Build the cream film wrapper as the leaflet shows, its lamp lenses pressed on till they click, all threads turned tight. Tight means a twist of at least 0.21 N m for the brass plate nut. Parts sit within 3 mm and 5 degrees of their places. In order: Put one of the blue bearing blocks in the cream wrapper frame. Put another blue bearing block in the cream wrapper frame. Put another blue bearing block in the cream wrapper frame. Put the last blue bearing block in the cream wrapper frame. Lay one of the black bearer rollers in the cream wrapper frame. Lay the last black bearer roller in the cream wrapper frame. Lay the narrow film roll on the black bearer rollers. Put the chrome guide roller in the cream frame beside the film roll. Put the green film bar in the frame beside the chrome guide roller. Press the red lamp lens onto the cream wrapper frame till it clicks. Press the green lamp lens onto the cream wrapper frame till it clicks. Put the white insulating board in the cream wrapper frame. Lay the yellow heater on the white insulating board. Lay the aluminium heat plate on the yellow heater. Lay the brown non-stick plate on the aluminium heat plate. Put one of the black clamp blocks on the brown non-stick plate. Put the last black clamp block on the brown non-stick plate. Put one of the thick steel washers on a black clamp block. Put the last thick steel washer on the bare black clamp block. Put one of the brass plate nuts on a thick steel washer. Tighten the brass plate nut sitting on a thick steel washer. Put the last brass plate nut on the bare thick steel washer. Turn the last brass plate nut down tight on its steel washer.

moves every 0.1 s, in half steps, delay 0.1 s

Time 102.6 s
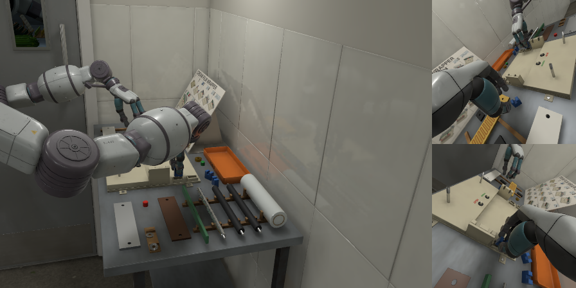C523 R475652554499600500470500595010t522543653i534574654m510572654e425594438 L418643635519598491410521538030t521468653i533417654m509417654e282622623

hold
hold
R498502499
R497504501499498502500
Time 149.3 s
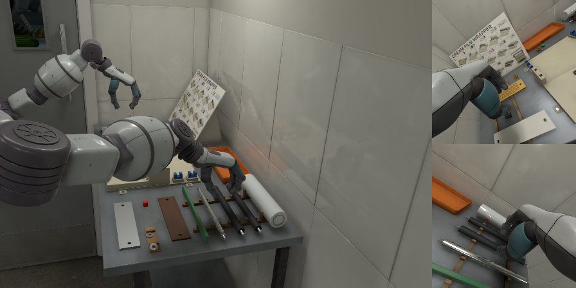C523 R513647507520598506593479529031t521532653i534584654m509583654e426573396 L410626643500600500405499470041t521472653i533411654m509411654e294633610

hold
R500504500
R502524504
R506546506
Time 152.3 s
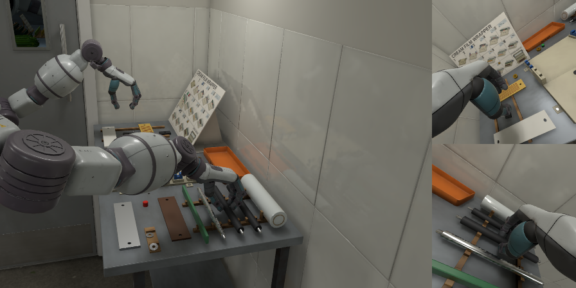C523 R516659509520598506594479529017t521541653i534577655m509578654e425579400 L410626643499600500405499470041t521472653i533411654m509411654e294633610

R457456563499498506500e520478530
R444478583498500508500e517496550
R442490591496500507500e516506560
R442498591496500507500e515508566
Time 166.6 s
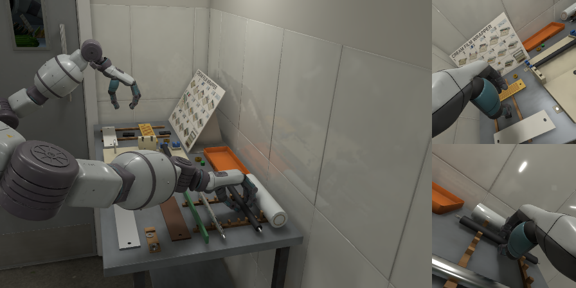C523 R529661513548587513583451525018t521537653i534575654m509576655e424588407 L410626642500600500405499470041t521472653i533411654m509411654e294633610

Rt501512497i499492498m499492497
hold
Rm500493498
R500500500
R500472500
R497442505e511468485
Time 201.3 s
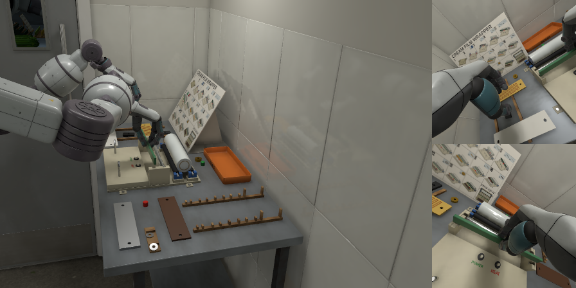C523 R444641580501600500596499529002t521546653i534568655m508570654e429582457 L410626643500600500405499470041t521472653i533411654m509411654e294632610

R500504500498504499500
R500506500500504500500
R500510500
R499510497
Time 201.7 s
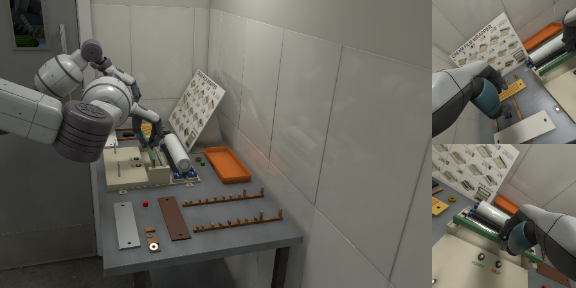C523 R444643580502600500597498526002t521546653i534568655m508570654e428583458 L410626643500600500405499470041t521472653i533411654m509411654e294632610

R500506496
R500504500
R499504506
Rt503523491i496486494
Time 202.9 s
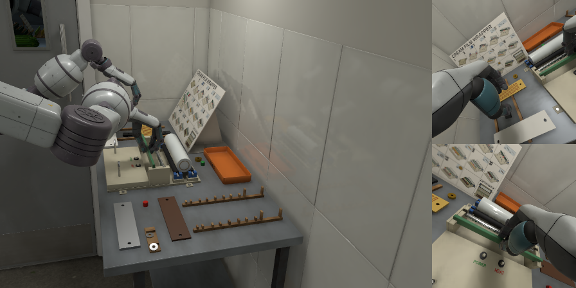C523 R444647580502600500597498526002t521546653i533568655m508570654e427586458 L410626643500600500405499470041t521472653i533411654m509411654e294632610

R501508498
hold
hold
R500502500
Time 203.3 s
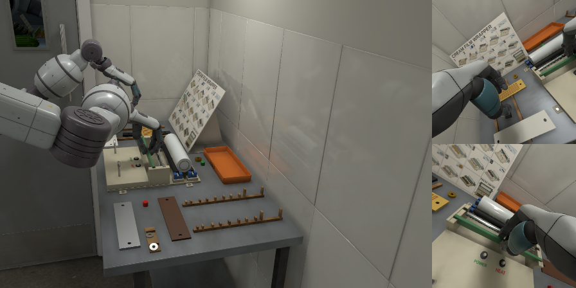C523 R444649580502600500597498526002t521546653i533568655m508570654e427586458 L410626643500600500405499470041t521472653i533411654m509411654e294632610

hold
Rt503517494i499490496m500492496
Rt501506499i500496499m500497499
Rt500499500i499500500m500501500
Ri499501500
Rm500501500
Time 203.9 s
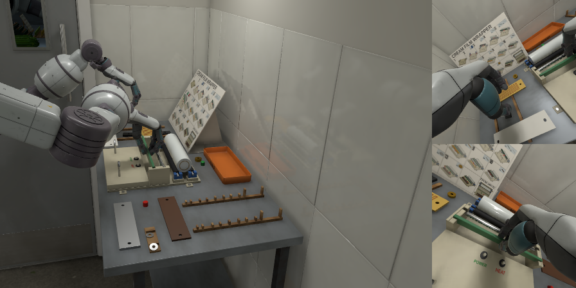C523 R444649580502600500597498526005t521544654i533569656m509571655e427586458 L410626642500600500405499470041t521472653i533411654m509411654e294632610

Rt500500499i500501500m500501500
Rt500498500i500503500m500503500
Rt500494500i500508500m500506500
Rt501495500i500506499m500505500
Rt501497500m500502500
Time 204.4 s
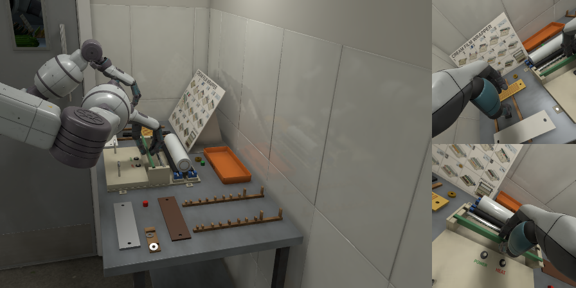C523 R444649580502600500597498526012t520542653i533573655m509574654e427587458 L410626642500600500405499470041t521472653i533411654m509411654e294632610

R500494500t501500500i501500500
R500470500i501500500e509480501
R500446496500498500500t500499500i501502500m500502500e515468495
R503448471500492500500t500495500i500505500m500505500e519470463
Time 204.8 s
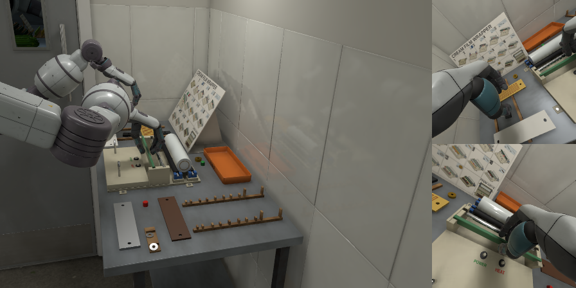C523 R444646580502600500597498526017t521539653i534576655m509576654e427585458 L410626643500600500405499470041t521472653i533411654m509411654e294632610

R506470441499482502500e519480428
R510486420499474502500t500497500e517482399
R513492410499468502500e513480383
R514498404499464502500e507478372
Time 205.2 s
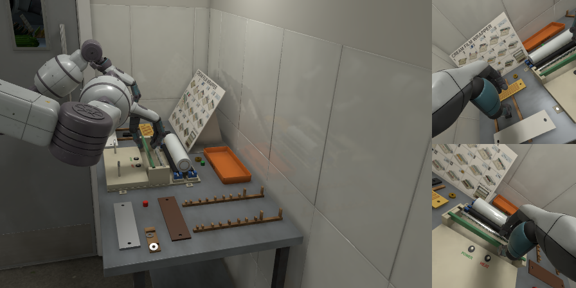C523 R445638569502600500593498537026t521535653i534581655m509581654e431579444 L410626643500600499405500470041t521472653i533411654m509411654e294632610

R515500400499464502500e500474368
R514500397500464504500e493470369
R514502397500464504500e484468373
R514502397499464502500e478466378
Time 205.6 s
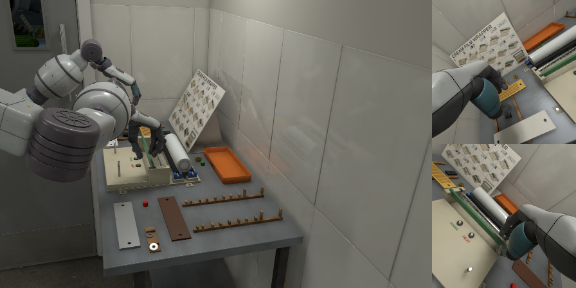C523 R448638548502600500580499561026t521535653i534581655m509581654e432574416 L410626643500600500404500470041t521472653i533411654m509411654e294633610

R516500398499464502500e475460384
R514502401500464504500e472460393
R512504408500466504500e469460406
R512510419501472503500e471468423
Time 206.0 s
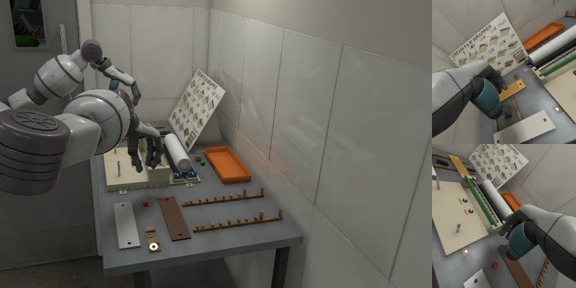C523 R450638526501600499560500580026t521535653i534581655m509581654e426566392 L410626642500600500404500470041t521472653i533411654m509411654e294633610

R510520432499478502500
R505534459499488502500
R504536486
R501528498
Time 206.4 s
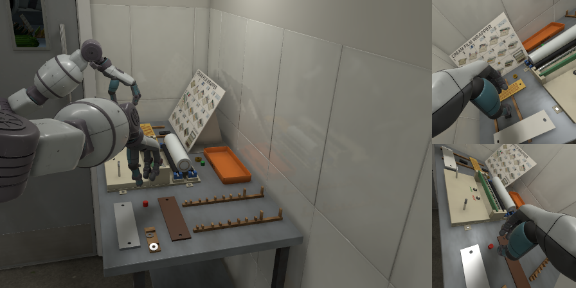C523 R452642512501600499547500588026t521535653i534581655m509581654e421562379 L410626642500600500404500470041t521472653i533411654m509411654e294633610

hold
R500500500
hold
hold
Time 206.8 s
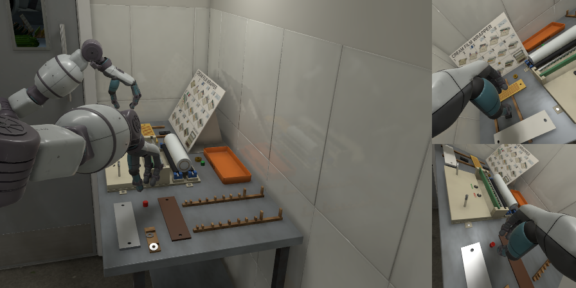C523 R452646512500600499547501588026t521535653i534581655m509581654e421564379 L410626643500600500405499470041t521472653i533411654m509411654e294632610

hold
R500524504
R497546510
R496556511501500503500
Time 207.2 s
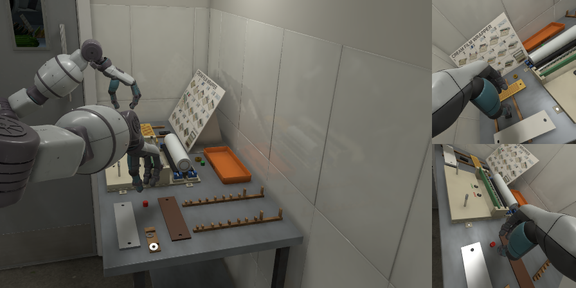C523 R452647512500600499547501588026t521535653i534581655m509581654e421565380 L410626642500600500405500470041t521472653i533411654m509411654e294632610

R498548511e501520514
R498542503e500516512
R499534502e499516506
R497532501
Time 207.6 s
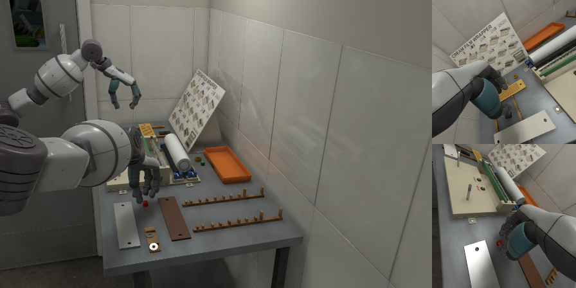C523 R452658514499600499547501588026t521535653i534581655m509581654e421570383 L410626643500600500405500470041t521472653i533411654m509411654e294632610

R499526502
R500514500
hold
Rt500502500i500498500m500498500
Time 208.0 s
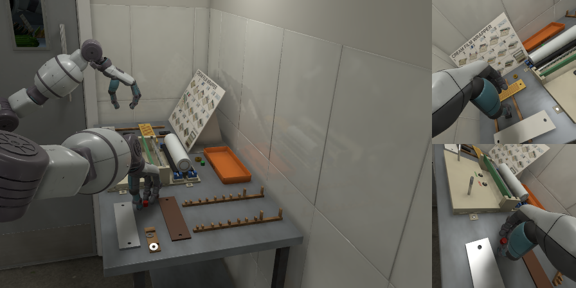C523 R451663514499600499547501588026t521535653i534581655m509581654e421573384 L410626642500600500405500470041t521472653i533411654m509411654e294633610

Rt500505500i500494500m500495500
hold
Rt500505500i500494500m500495500
Rt500505500i500494500m500495500
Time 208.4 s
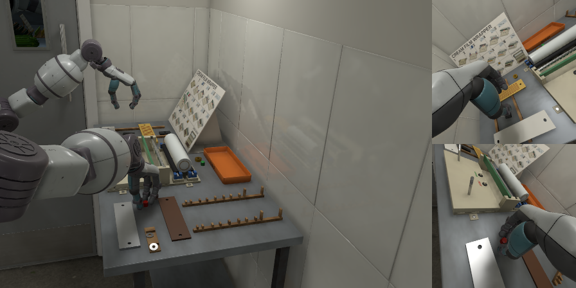C523 R451663514499600499547501588019t521538653i534577655m509577655e420573384 L410626642500600500405499470041t521472653i533411654m509411654e294633610

Rt500505500i500494500m500495500
Rt500506500i500494500m500495500
Rt500506500i500493500m500495500
Rt500503499i500498499m500499499
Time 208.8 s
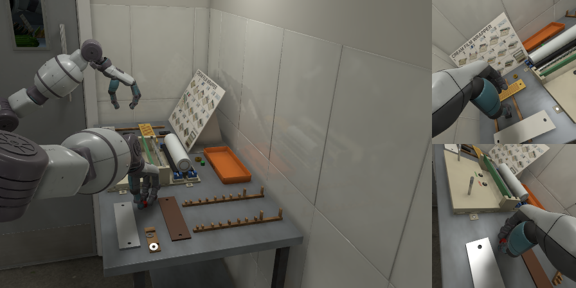C523 R451663514499600499547501588010t521541654i534571655m509572655e421573384 L410626642500600500405499470041t521472653i533411654m509411654e294633610

Rt501508497i499497498m500497498
Rt501514495i498495497m500495497
Rt502517494i498493497m500493497
hold
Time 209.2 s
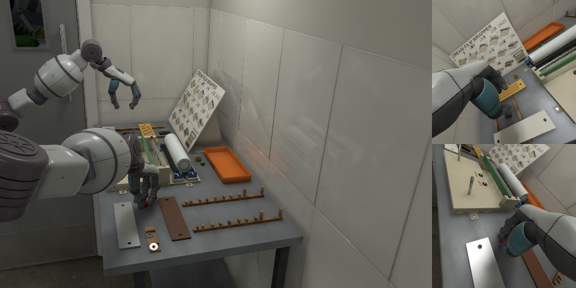C523 R451663514499600499547501588007t521543653i534569655m509571654e421573384 L410626642500600500405499470041t521472653i533411654m509411654e294633610

Ri498492497
hold
Rt501515496
hold
R502496501
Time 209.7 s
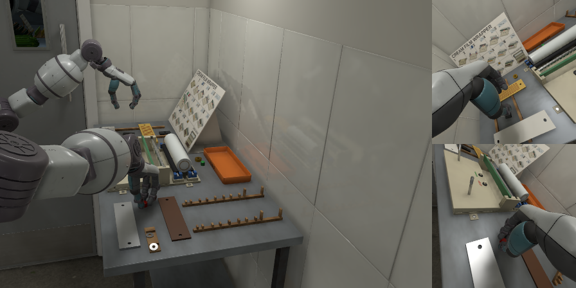C523 R451664514499600499547501588006t521544653i533569654m509571654e420573384 L410626643500600500405500470041t521472653i533411654m509411654e294633610

R500472500
R500442500
R500418504e508458491
R495414513500498500500e513454498
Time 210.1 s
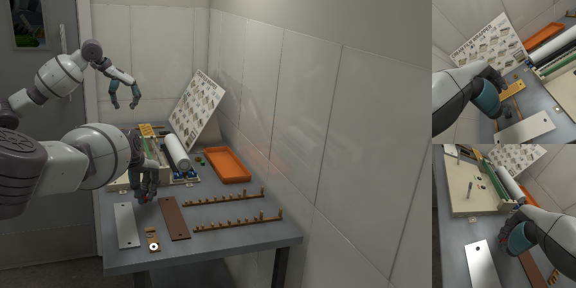C523 R451657514499600500547501588006t521544653i533569654m509571654e421570382 L410626643500600500405499470041t521472653i533411654m509411654e295633610

R491430532500490500500
R484458551499480502500
R482478566500472500500
R482490575500466500500
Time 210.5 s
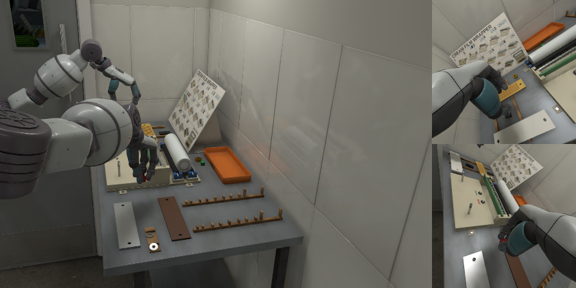C523 R449643520499600500540501592006t521544653i533569654m509571654e425563386 L410626642500600500405499470041t521472653i533411654m509411654e294632610

R480496578500466500500e533490575
R477498584500466500500e532490581
R477500584500466500500
R477500586500466500500
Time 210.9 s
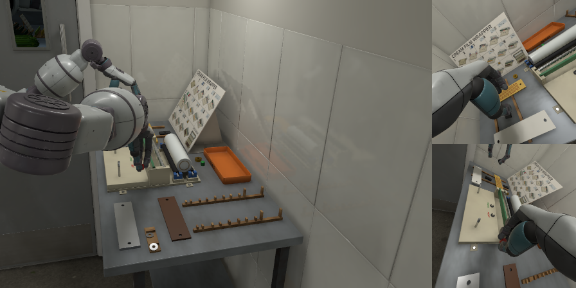C523 R445641537500600499515501599006t521544653i533569654m509571654e432561402 L410626642499600500405499470041t521472653i533411654m509411654e294632610

R477500584500466500500
R478500582500466500500
R479502576500466500500e510510582
R481506568502468501500e504512576
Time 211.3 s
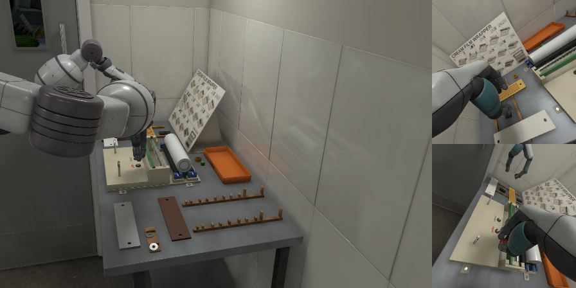C523 R440641556500600499489501599006t521544653i533569654m509571654e436562421 L410626643499600500405499470041t521472653i533411654m509411654e294632610

R483520557502476501500
R487534546501486498500
R492544525501494498500
R499538509
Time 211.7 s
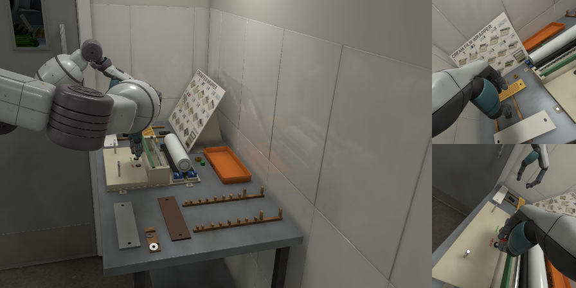C523 R436646569500600499471501596006t521544653i533569654m509571654e436567436 L410626643499600500405499470041t521472653i533411654m509411654e294632610

R500524500
Ri499493498m499492496
R500500500500500500500
hold
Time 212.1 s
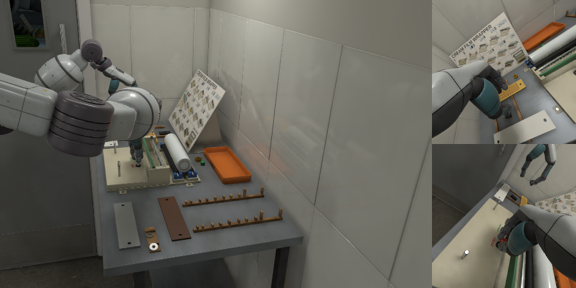C523 R436651570500600500470500595006t521544653i534569655m509571654e435570437 L410626642500600500405500470041t521472653i533411654m509411654e294632610

hold
R502502497t501516494i498492497
R502504492
R501508494
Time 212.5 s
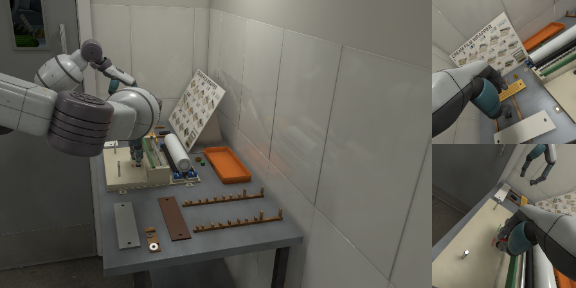C523 R436651570500600499470501595005t521544653i534569655m509571654e435570437 L410626643500600500405499470041t521472653i533411654m509411654e294632610

R501508498
R500508500
R500508500
R500508500
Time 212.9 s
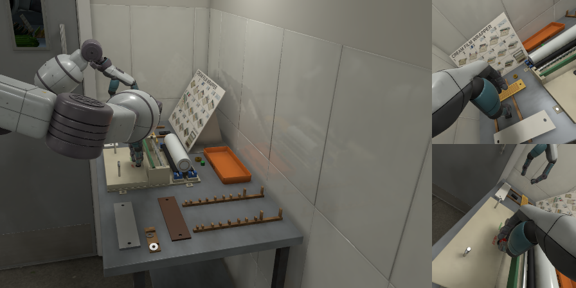C523 R436653569500600500470500595005t521544653i534569655m509571654e434572437 L410626642500600500405499470041t521472653i533411654m509411654e294632610

R500506500
R500508500
R500510500e501500503
R500512500e501500503
